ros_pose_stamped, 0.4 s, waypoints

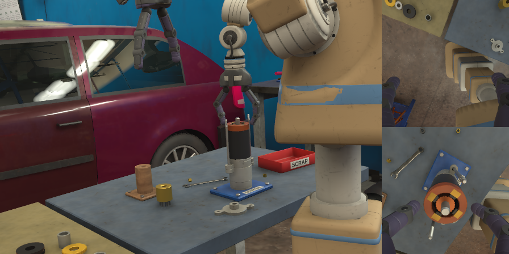R 313 -211 215, 0 0 -100, -100 -3 0, 72, tips 0 -44 146, 0 45 146. L 301 239 426, 0 0 -100, 0 -100 0, 126, tips 0 75 146, 0 -74 147. Base. Camera -158 1050 470, 43 -88 -19, -90 -43 -7
right_pose: {position: {x: 0.3128, y: -0.2108, z: 0.2151}, orientation: {x: -0.717, y: 0.698, z: 0.000, w: 0.002}}
right_gripper: {position: 0.0719}
right_thumb: {thumb_x: 0.0000, thumb_y: -0.0440, thumb_z: 0.1458}
right_index: {index_x: 0.0000, index_y: 0.0445, index_z: 0.1461}
left_pose: {position: {x: 0.3008, y: 0.2394, z: 0.4264}, orientation: {x: -1.000, y: 0.000, z: 0.001, w: 0.001}}
left_gripper: {position: 0.1261}
left_thumb: {thumb_x: 0.0000, thumb_y: 0.0746, thumb_z: 0.1460}
left_index: {index_x: 0.0000, index_y: -0.0741, index_z: 0.1465}
base: {forward: 0.0000, left: 0.0000, turn_left: 0.000}

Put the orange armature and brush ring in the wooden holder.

right_pose: {position: {x: 0.3127, y: -0.2108, z: 0.2228}, orientation: {x: -0.716, y: 0.698, z: 0.000, w: 0.001}}
right_gripper: {position: 0.0729}
right_thumb: {thumb_x: 0.0000, thumb_y: -0.0455, thumb_z: 0.1460}
right_index: {index_x: 0.0000, index_y: 0.0450, index_z: 0.1464}
left_pose: {position: {x: 0.3006, y: 0.2393, z: 0.4262}, orientation: {x: -1.000, y: 0.000, z: 0.000, w: 0.000}}
base: {forward: 0.0005, left: -0.0003, turn_left: 0.000}
